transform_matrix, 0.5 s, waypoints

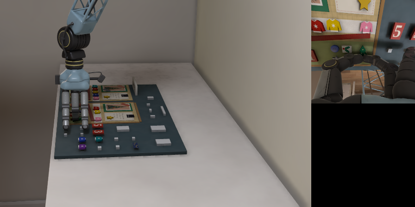R 443 135 873, -1 -7 -100, -12 -99 8, 0, tips 0 -12 158, 30 120 161, 0 8 161, -30 124 158. Camera 249 -1532 1542, 26 90 -34, 96 -27 3
matrix: 0.992 -0.123 -0.013 0.443 -0.124 -0.989 -0.075 0.135 -0.004 0.076 -0.997 0.873; gripper: 0.000; thumb: 0.000 -0.012 0.158; index: 0.030 0.120 0.161; middle: 0.000 0.008 0.161; ring: -0.030 0.124 0.158

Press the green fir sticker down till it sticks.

matrix: 0.992 -0.123 -0.013 0.443 -0.124 -0.989 -0.075 0.135 -0.004 0.076 -0.997 0.864; index: 0.030 0.123 0.158; middle: 0.000 0.006 0.160; ring: -0.030 0.122 0.159
